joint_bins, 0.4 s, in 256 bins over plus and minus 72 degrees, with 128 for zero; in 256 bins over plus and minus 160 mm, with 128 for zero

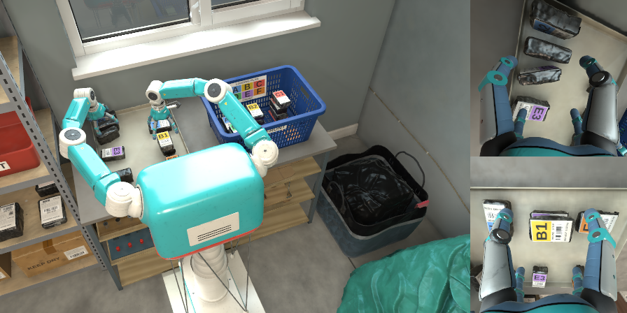R joints 120 15 -109 58 -49 74 101, 521 23 153, 1 -1 -100, -70 71 -1, 126, tips 0 -73 123, 73 0 123, 0 73 123, -73 0 123. L joints 96 46 -89 49 -69 69 -9, 677 271 142, 24 -18 -95, 83 -47 30, 119, tips 0 66 124, 66 0 123, 0 -66 123, -66 0 123. Torso joints 336. Base. Camera -848 212 1447, 62 -25 -75, -37 -93 0

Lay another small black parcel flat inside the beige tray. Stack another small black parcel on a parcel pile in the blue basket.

121 124 124 131 124 118 133 255 128 128 128 128 128 128 128 128 128 128 128 128 128 128 128 129 128 128 128 176 128 123 128 117 128 128 128 139 128 139 128 128 128 128 128 128
